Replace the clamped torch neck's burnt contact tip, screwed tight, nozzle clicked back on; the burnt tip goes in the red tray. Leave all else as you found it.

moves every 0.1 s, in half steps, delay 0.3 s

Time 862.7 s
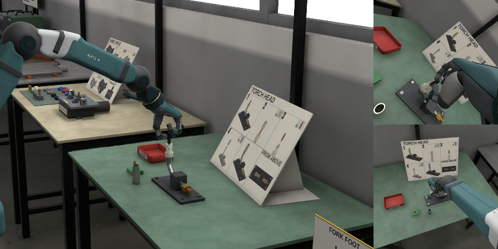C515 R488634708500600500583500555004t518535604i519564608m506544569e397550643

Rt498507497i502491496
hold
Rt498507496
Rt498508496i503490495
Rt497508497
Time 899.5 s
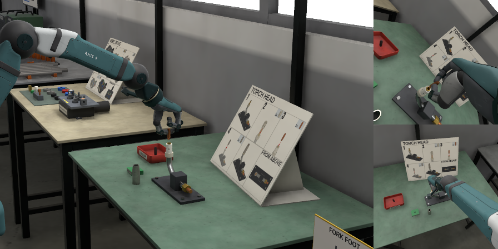C515 R489631709505600504584494554000t518535606i519555608m506544563e395549642

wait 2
R500502500
R500504500
R500508500500498498500
R500508500
R500508500
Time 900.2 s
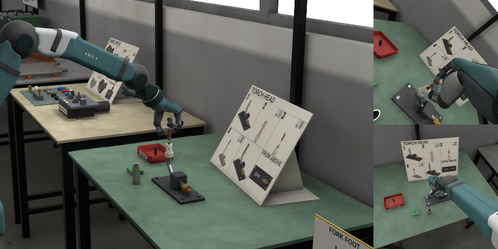C515 R489631709505600504584494554000t518535606i519555608m506544563e396549642

R500508500
R500508500
hold
hold
Rt500502499i501497498m500501500
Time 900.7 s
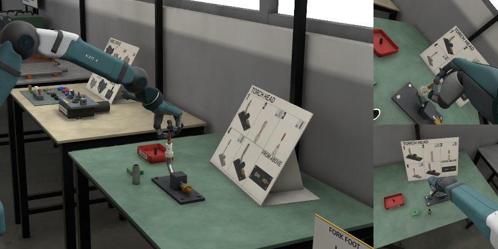C515 R489633709506600504583493555000t518535606i519555608m506544563e396550643

Rt500501500i500499500
Rt500499500i500501500m500499500
Rt500496500i499503500m500499500
Rt500495500i499505500
Rt500493501i499508499m500500505
Rt500498501m500500508
Ri500503500m500500508
Rt500502500m500500506
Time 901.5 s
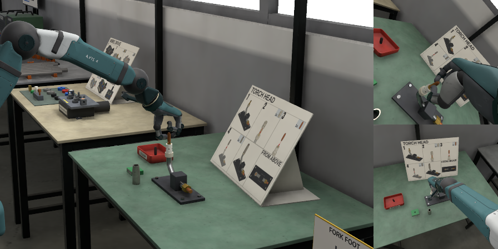C515 R489634709506600504583493555006t518530606i518560608m506544563e396550643

R498502498496500503500
R495502497495500507500m500500502
R495502495495500507500
R495502495495500507500m500500501
hold
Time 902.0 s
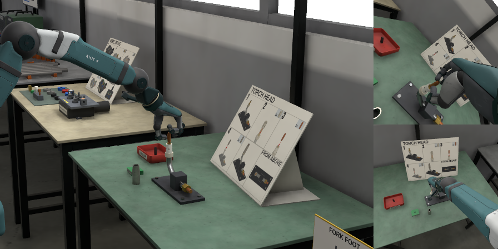C515 R489634709504600502583495555009t518530607i518564608m506543573e396550643

hold
hold
Rt500505500i500495500
hold
Ri500495500
Ri500500499
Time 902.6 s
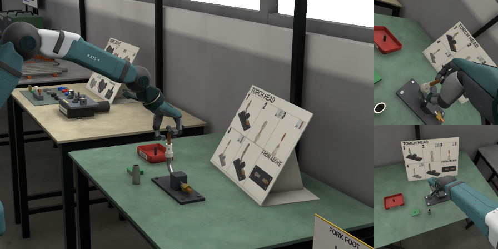C515 R488634708500600500583500555009t518530606i518564608m506543574e397550643

Rt500501500i500501499
Rt500501500
Rt500502500
Rt500502500
Rt500502500
Rt500502500
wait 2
